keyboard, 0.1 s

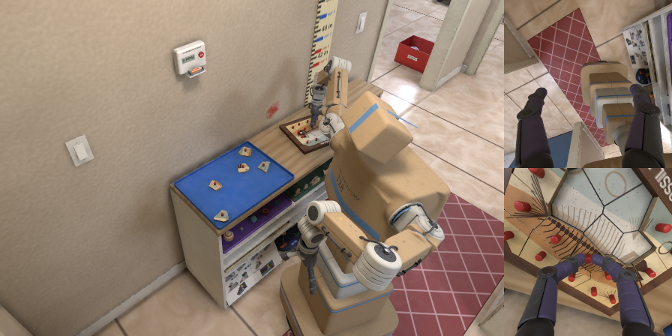R 356 1248 1606, 0 100 0, -41 0 -91, 6, tips 0 -11 146, 0 12 146. L 183 1104 627, -1 100 0, -32 0 95, 126, tips 0 75 146, 0 -74 147. Base. Camera 1286, 1 70 71, 100 -1 0

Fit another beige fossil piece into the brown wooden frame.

R> d1 s1 x6
